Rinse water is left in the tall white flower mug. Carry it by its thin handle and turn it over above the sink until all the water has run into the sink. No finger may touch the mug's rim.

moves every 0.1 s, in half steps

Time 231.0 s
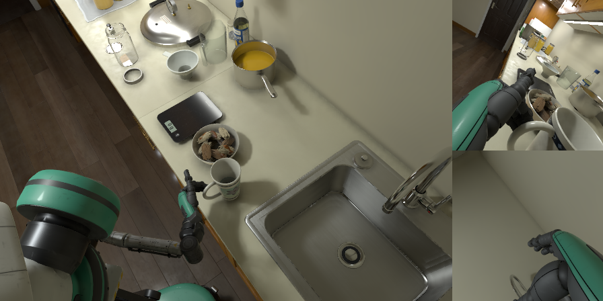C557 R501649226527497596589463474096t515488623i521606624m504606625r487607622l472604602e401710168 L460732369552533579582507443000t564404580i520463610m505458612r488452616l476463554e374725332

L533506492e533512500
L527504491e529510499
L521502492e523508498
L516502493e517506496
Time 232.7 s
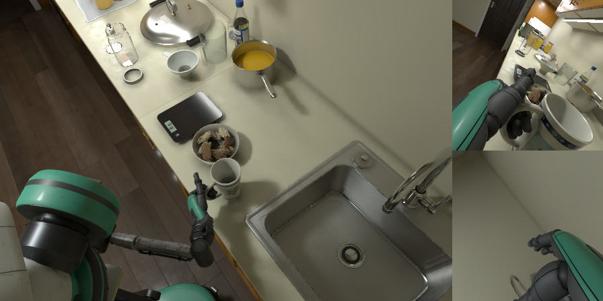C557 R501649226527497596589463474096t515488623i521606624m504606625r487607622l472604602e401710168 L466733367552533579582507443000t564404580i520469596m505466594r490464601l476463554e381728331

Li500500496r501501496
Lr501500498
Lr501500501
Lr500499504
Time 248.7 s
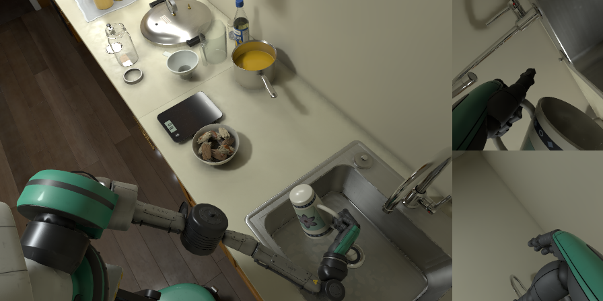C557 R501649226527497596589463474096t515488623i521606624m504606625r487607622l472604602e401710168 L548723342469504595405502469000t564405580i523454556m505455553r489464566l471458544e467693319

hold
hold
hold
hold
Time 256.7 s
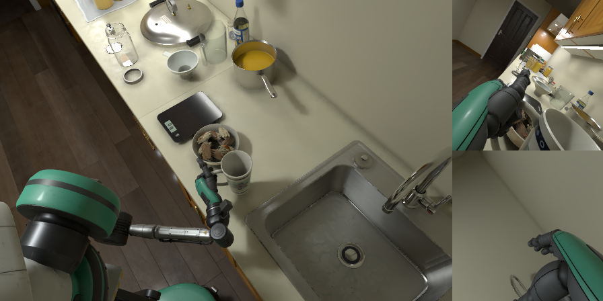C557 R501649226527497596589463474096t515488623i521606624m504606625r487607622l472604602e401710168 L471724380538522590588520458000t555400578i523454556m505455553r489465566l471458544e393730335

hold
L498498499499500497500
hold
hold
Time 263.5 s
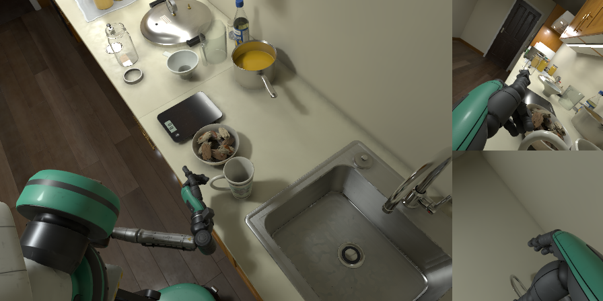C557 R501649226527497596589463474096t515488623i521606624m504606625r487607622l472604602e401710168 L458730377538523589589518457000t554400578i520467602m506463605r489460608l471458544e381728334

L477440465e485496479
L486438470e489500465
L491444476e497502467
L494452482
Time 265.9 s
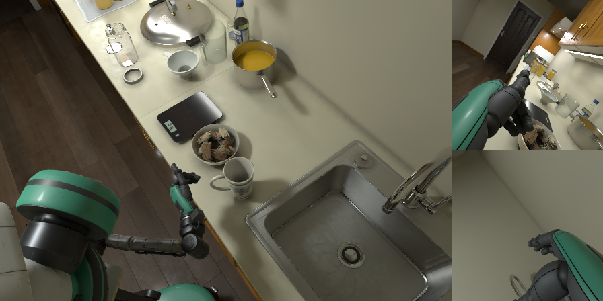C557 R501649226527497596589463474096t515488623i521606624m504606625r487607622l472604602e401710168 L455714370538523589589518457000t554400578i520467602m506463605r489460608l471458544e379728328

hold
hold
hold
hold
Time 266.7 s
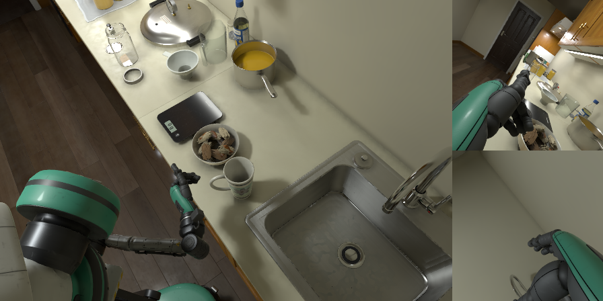C557 R501649226527497596589463474096t515488623i521606624m504606625r487607622l472604602e401710168 L455714370538523589589518457000t554400578i520467602m506463605r489460608l471458544e379728328

hold
hold
hold
hold
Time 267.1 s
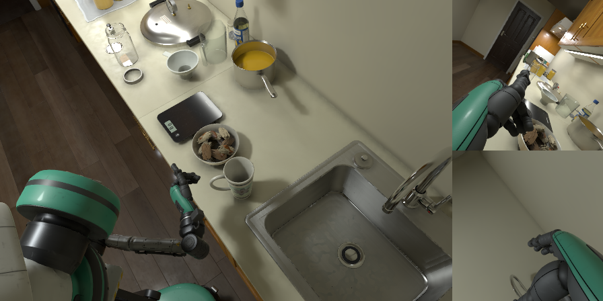C557 R501649226527497596589463474096t515488623i521606624m504606625r487607622l472604602e401710168 L455714370538523589589518457000t554400578i520467602m506463605r489460608l471458544e379728328

hold
hold
hold
hold
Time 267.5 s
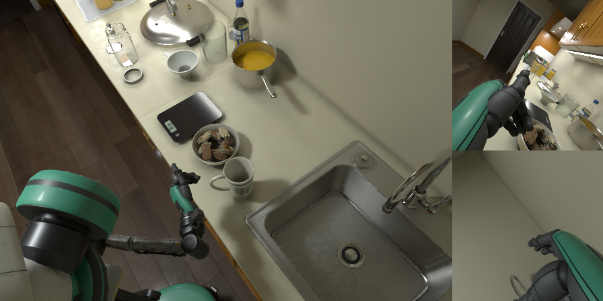C557 R501649226527497596589463474096t515488623i521606624m504606625r487607622l472604602e401710168 L455714370538523589589518457000t554400578i520467602m506463605r489460608l471458544e379728328

done
